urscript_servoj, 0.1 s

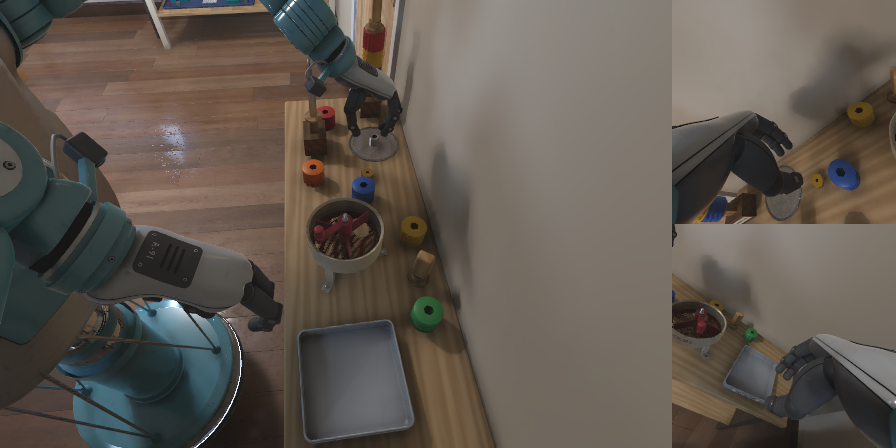R joints 94 27 -74 129 -124 108 -89, 438 -68 243, 0 0 -100, 100 0 0, 36, tips 15 22 124, 24 72 126, 6 72 125. L joints 115 61 -118 108 55 -59 77, 564 340 151, 0 0 -100, -96 -29 0, 36, tips 15 -21 124, 24 -72 125, 6 -73 125. Torso joints 255. Base. Camera 562 -191 586, -7 58 -81, 99 11 -1
servoj([1.6354, 0.4714, -1.2892, 2.2571, -2.1655, 1.8884, -1.5511]) # right
rq_move(160) # right
set_thumb([0.015, 0.022, 0.124]) # right
set_index([0.024, 0.072, 0.126]) # right
set_middle([0.006, 0.072, 0.125]) # right
servoj([2.0104, 1.0630, -2.0658, 1.8766, 0.9651, -1.0378, 1.3360]) # left
rq_move(160) # left
set_thumb([0.015, -0.021, 0.124]) # left
set_index([0.024, -0.072, 0.125]) # left
set_middle([0.006, -0.073, 0.125]) # left
set_torso([0.255])
set_base([0.000, 0.000, 0.0000])

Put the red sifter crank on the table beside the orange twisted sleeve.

servoj([1.6330, 0.4719, -1.2915, 2.2551, -2.1683, 1.8854, -1.5527]) # right
rq_move(158) # right
set_thumb([0.015, 0.021, 0.125]) # right
set_index([0.023, 0.072, 0.126]) # right
set_middle([0.006, 0.073, 0.125]) # right
servoj([2.0451, 1.0372, -2.0349, 1.9295, 1.0525, -0.9833, 1.1496]) # left
rq_move(158) # left
set_thumb([0.014, -0.021, 0.124]) # left
set_middle([0.006, -0.072, 0.125]) # left
set_base([0.000, 0.000, -0.0004])
